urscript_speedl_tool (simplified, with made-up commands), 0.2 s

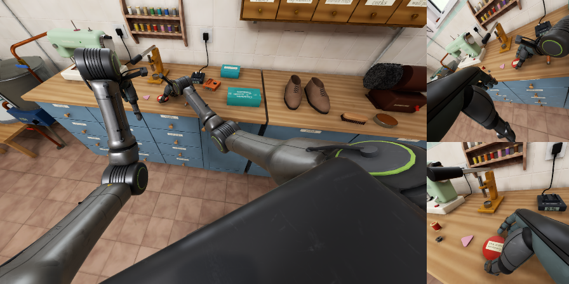R -296 520 754, -70 72 6, 8 -1 100, 51, tips 18 7 148, 18 100 149, 7 52 87, -12 48 78, -25 47 70. L -320 390 488, 0 100 0, 43 0 -90, 114, tips 18 13 147, 25 -124 148, 5 -124 149, -15 -125 145, -33 -123 122. Camera 544, 0 79 61, 100 0 0

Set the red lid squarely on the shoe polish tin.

right: speedl(in_tool([-0.011, -0.001, 0.030, 0.02, -0.01, 0.00]), a=5)
right: rq_move(125)
right: set_thumb([0.000, -0.024, 0.000])
right: set_index([-0.002, 0.032, 0.000])
right: set_middle([0.000, -0.002, 0.009])
right: set_ring([0.000, 0.000, 0.009])
right: set_little([0.001, -0.002, 0.006])
left: speedl(in_tool([0.000, 0.000, 0.000, 0.00, 0.00, 0.00]), a=5)
left: rq_move(0)
left: set_thumb([0.000, 0.000, 0.000])
left: set_index([0.000, 0.000, 0.000])
left: set_middle([0.000, 0.000, 0.000])
left: set_ring([0.000, 0.000, 0.000])
left: set_little([0.000, 0.000, 0.000])
